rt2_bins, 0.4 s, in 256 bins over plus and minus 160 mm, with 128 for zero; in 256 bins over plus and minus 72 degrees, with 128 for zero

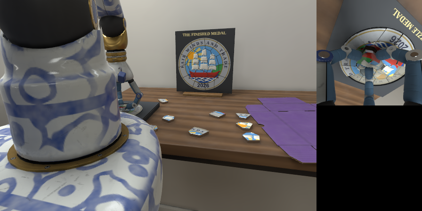R 417 110 32, 0 -1 -100, -7 100 -1, 31, tips 0 -23 131, 20 11 132, -21 11 131. Base. Camera -176 -211 246, 90 31 -30, 31 -95 -5

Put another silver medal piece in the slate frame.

0 127 129 127 128 128 128 227 128 128 128 128 128 128 128 128 128 128 128 128
